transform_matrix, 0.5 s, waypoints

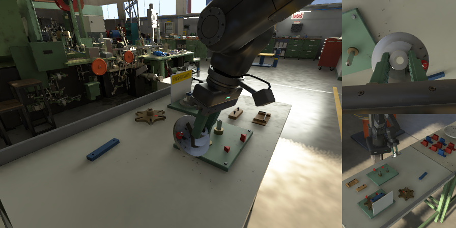R 461 81 158, 24 14 -96, -24 97 8, 29. Base. Camera 171 309 376, 81 -40 -43, -45 -89 -1
matrix: -0.940 -0.243 0.238 0.461 -0.215 0.967 0.137 0.081 -0.263 0.078 -0.962 0.158; gripper: 0.029
base: 0.000 0.000 0.000

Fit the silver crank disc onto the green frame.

matrix: -0.688 -0.671 0.276 0.495 -0.704 0.709 -0.030 0.045 -0.175 -0.215 -0.961 0.161; gripper: 0.000
